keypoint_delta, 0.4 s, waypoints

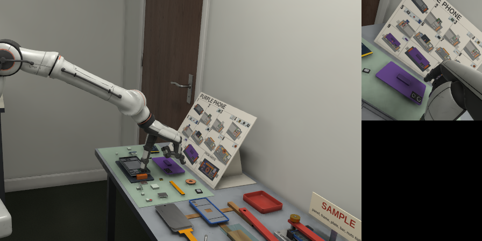R -21 567 1354, 5 100 2, 90 -5 44, 100, tips 22 -16 175, 21 149 176, 9 62 105, -14 57 94, -31 56 84. Base. Camera 1395, 2 28 96, 100 -8 0

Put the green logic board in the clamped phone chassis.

R494488496504500502496500498t500500500i501500500m500499500r500500500l500500500 B500500500
